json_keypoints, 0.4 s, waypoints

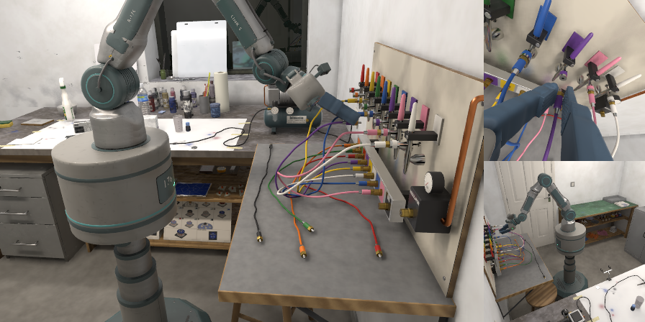R 699 -77 1112, 84 -22 -49, -6 -95 31, 12. Base. Camera 545 -966 1363, -14 91 -38, 99 13 -4
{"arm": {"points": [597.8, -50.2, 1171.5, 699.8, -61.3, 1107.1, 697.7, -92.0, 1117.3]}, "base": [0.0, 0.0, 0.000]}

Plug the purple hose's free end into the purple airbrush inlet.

{"arm": {"points": [613.2, -51.6, 1172.5, 714.9, -63.6, 1108.4, 713.4, -90.8, 1117.4]}, "base": [0.2, 0.0, 0.000]}
